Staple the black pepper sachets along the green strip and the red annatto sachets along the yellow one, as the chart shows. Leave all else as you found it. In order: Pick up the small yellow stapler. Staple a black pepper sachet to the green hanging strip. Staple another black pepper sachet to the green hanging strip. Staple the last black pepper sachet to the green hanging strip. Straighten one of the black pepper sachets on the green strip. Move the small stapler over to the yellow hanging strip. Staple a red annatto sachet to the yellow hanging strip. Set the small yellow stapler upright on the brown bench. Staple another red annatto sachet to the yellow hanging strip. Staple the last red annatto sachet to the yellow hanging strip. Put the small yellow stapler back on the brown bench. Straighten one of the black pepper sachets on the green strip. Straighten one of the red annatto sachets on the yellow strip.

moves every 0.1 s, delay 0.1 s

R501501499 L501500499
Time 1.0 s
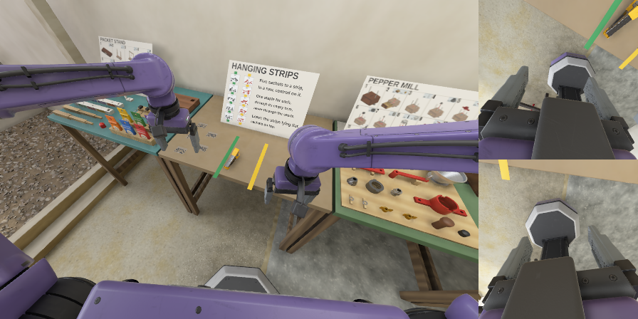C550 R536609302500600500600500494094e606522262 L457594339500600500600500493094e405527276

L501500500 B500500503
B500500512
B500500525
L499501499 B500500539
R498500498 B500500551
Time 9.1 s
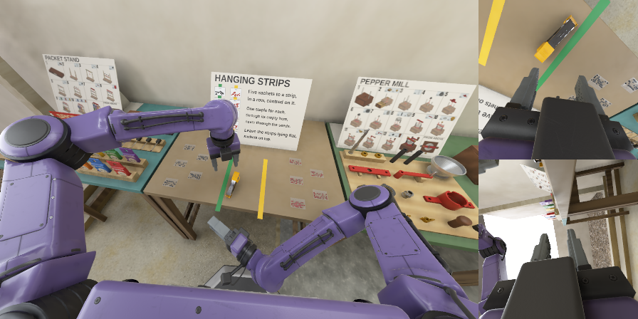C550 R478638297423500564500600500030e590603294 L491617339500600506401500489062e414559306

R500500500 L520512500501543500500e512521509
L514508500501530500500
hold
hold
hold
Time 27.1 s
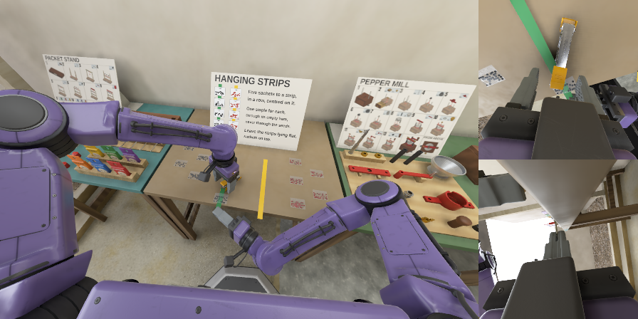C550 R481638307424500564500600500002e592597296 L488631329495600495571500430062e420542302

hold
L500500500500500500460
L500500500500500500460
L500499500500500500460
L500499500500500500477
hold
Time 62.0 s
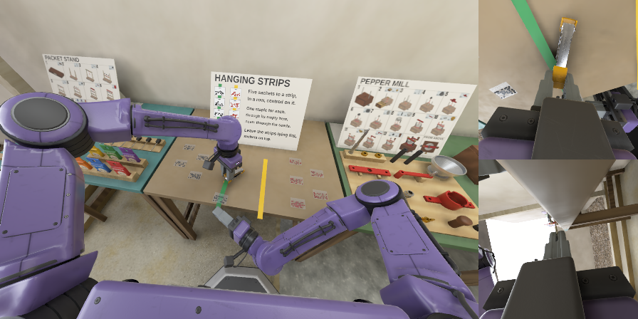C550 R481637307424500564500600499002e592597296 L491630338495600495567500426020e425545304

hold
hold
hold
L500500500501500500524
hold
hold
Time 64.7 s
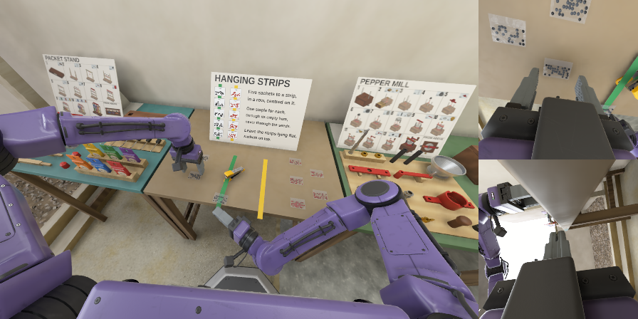C550 R481638307423500564500600500002e592597296 L456632344500600500598500482062e400544292

L499520501
L499516501
L500511501
L500506500500500500487
hold
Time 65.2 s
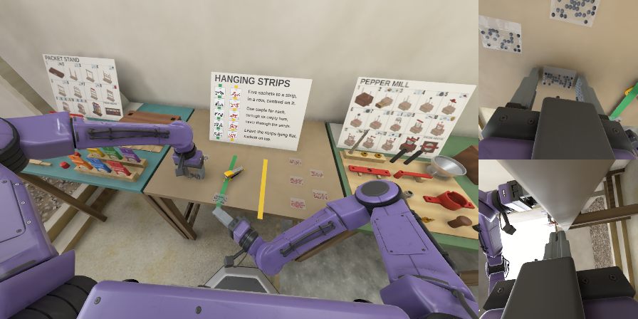C550 R481638307424500564500600499002e592597296 L456638344500600500598500482062e401546294

hold
L500500500
hold
L500496500e497502499
L500492500
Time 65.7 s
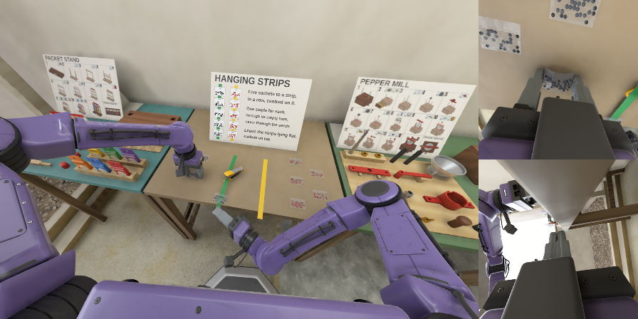C550 R481638307424500564500600500002e592597296 L456638344500600500598500482049e401546294

L500486500
L500482499
L500485500
L500490500
hold
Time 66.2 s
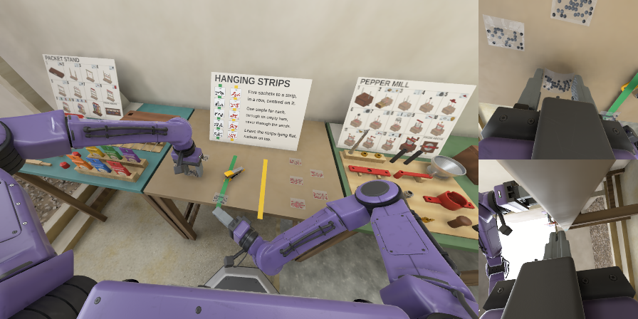C550 R481638307423500564500600500002e592597296 L456633344500600500598500482049e400544292

hold
hold
L507499495
L516499489500501500500
L532498479
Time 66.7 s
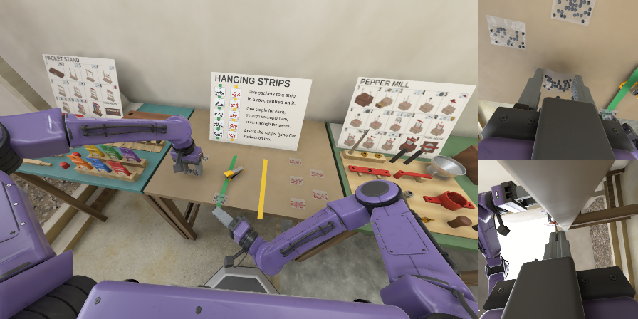C550 R481638307423500564500600500002e592597296 L457633344500600500598500482049e401544292

L545498470e522488508
L554498466500502500500e528487510
L556500467e532489512
L553503473e535492514
L549506479
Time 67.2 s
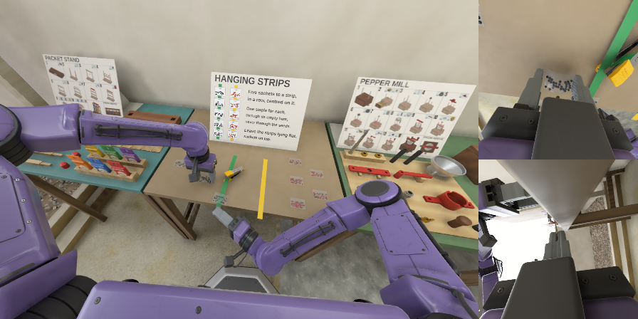C550 R481638307424500564500600500002e592597296 L474632334499600500598501480049e411539296

L540509486
L530512491
L518513495
L509513498
L504509499
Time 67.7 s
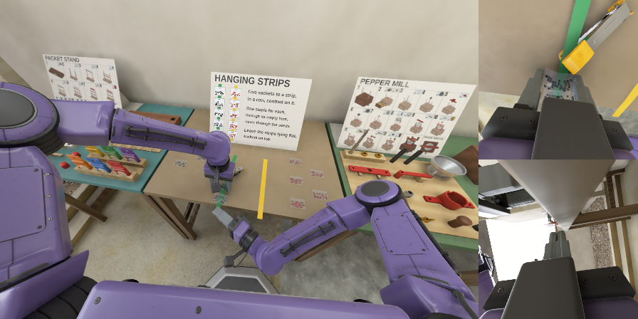C550 R481638307424500564500600500002e592597296 L487636329499600500598501480049e420539300

L501506499500500499513
hold
hold
L500500500500500500500
hold
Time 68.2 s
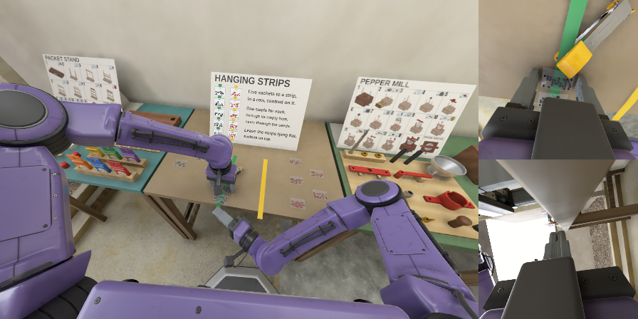C550 R481638307423500564500600500002e592597296 L487638329500600500598500480062e421540301

hold
L500494500
L500488501500501500500
L501483504499507500500e496499498
L503482508499515501500e497504501
L505485514497526502500
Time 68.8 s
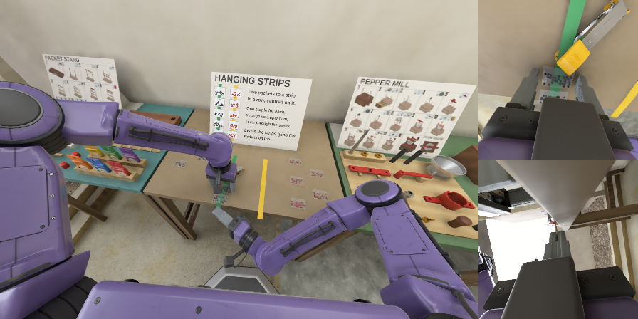C550 R481638307423500564500600500002e592597296 L487635329500600500597500477062e420539300

L507489519497534502500
L507493522496539502500
L507495522496539502500e509519513
L506496518497532502500e508516511
L505497513498524502500
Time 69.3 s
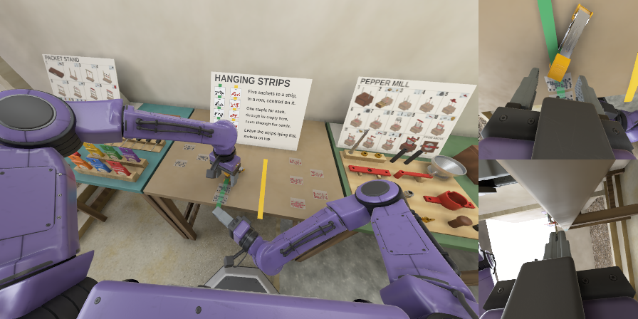C550 R481637307424500564500600500002e592597296 L490631336497600496578500438062e422545304

L503498508499514501500
hold
hold
L500500500
hold
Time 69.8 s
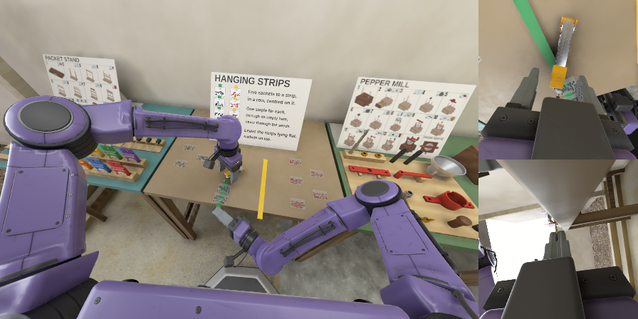C550 R481638307424500564500600500002e592597296 L491630339495600495567500426062e424547305

hold
L500500500500500500460
L500500500500500500460
L500500500500500500460
L500500500500500500478
hold
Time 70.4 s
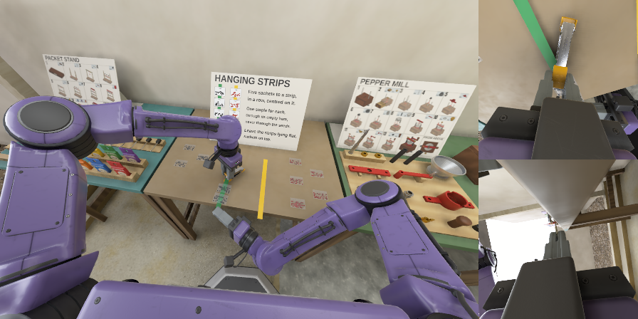C550 R481638307423500564500600500002e592597296 L491630339495600495567500426020e424547305

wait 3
L499500497
L499500494
L498500492500499500500
L498500491
L498500490500498500500
L498500490
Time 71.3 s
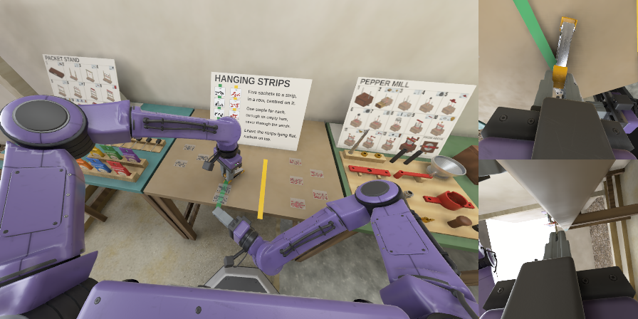C550 R481638307423500564500600500002e592597296 L490630337495600495567500426020e423546304

L497500490
L498500491500499500500
L498500494
hold
hold
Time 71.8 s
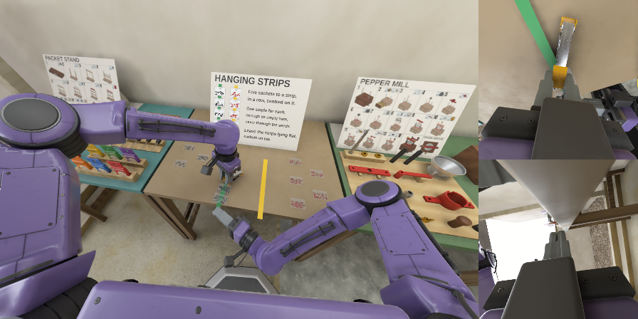C550 R481638307423500564500600500002e592597296 L489630333495600495569500427020e421544303

L500500499
hold
hold
L500500500500500500512
hold
hold
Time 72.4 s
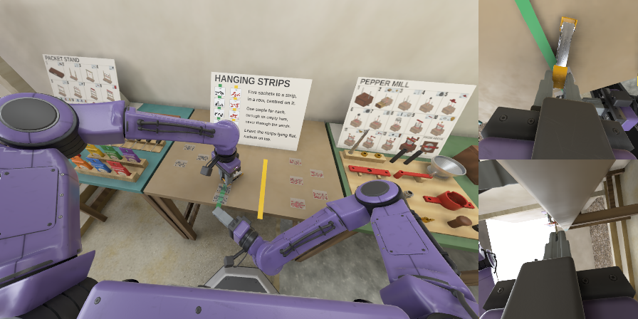C550 R481638307423500564500600500002e592597296 L489630333495600495569500427032e421544303

hold
L500499500
L501492500
L502482501e499495497
L505467505e501490495
L507457509
L508456511
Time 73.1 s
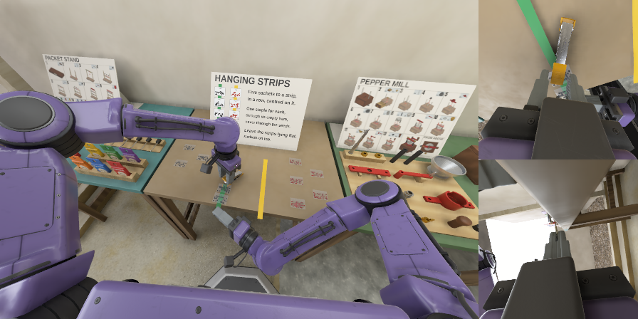C550 R481638307423500564500600500002e592597296 L490625334495600496569500427032e421542302

L508463511
L506477507
L503488504
hold
L501498500500500500468
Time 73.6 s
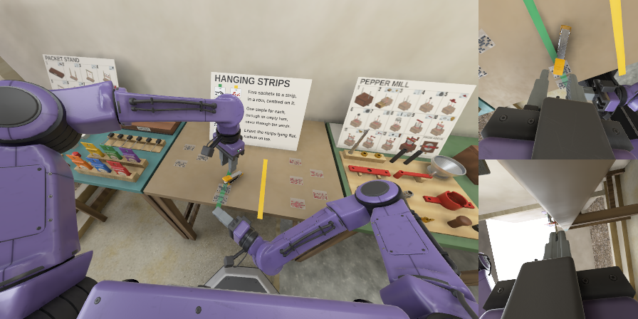C550 R481638307424500564500600500002e592597296 L492614337495600495569500427032e423538301

hold
hold
L500500500
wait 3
L497509498
L483558484e483522507
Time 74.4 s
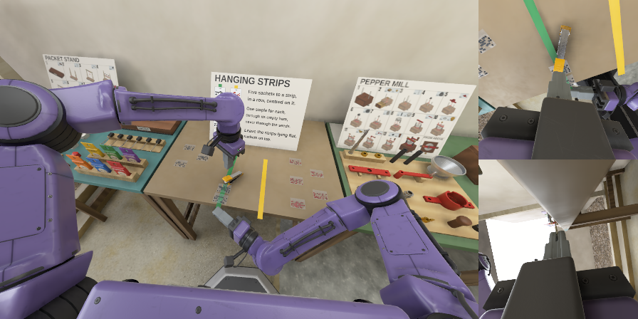C550 R481638307423500564500600500002e592597296 L492613337495600495569500427000e424538301

L472595471e476536511
L489547485e488518506
L514466506e511488497
L517429510e510473488
L504442500
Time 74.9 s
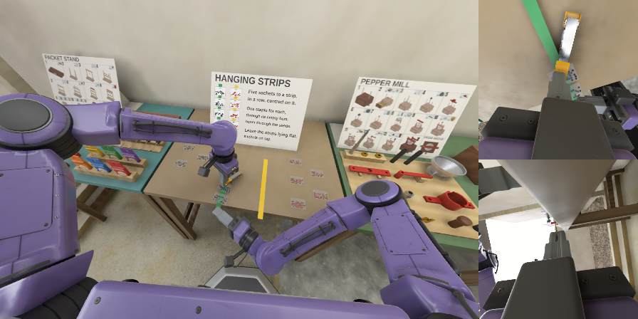C550 R481638307424500564500600500002e593597296 L490624334495600495569500428000e422541302

L492470491
L488488491
hold
hold
hold
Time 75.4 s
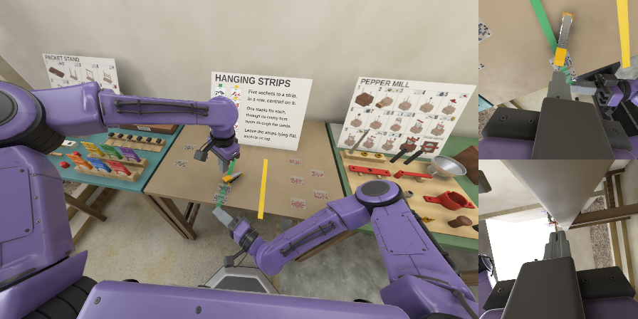C550 R481637307424500564500600500002e593597296 L488613332495600496569500427000e419537298

hold
L500505500500500500540
L501510501500500500540
L503516501500500500536
L503519502
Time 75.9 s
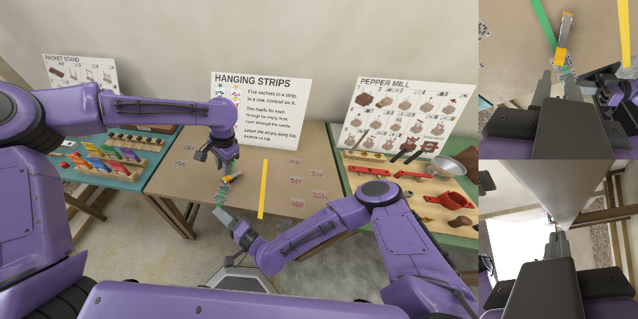C550 R481637307424500564500600500002e592597296 L488615333495600495569500427046e419538299

L503521502
L502522501
L502524501e502513508
L501526500
L500526500
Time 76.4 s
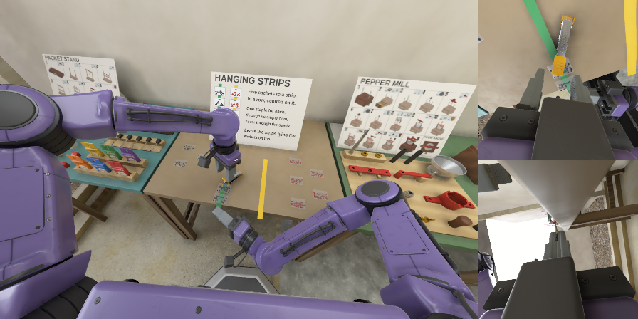C550 R481637307424500564500600500002e592597296 L489623333495600495569500427045e420542302

L500523500
L500516500
hold
hold
hold
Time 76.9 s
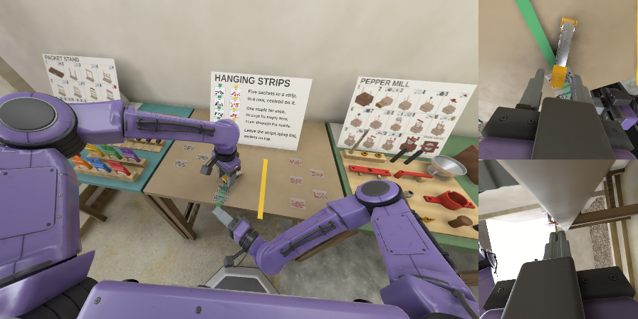C550 R481637307423500564500600499002e592597296 L489630333495600495569500427045e421544303

hold
L500500500500500500460
L500500500500500500460
L500500500500500500460
L500500500500500500480
